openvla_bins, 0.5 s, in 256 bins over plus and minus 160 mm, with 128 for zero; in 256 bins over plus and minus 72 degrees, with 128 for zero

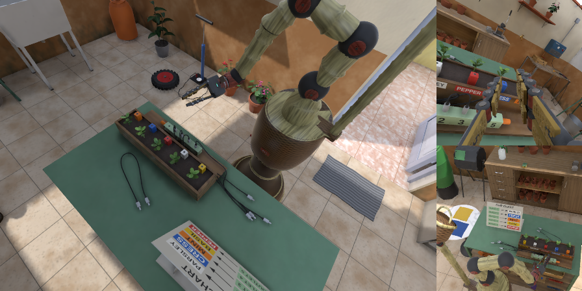R -139 -212 939, -85 48 -23, -47 -88 -10, 26. Base. Camera 920, 9 -54 -84

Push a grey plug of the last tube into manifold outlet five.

98 176 50 213 87 116 49 128 128 128
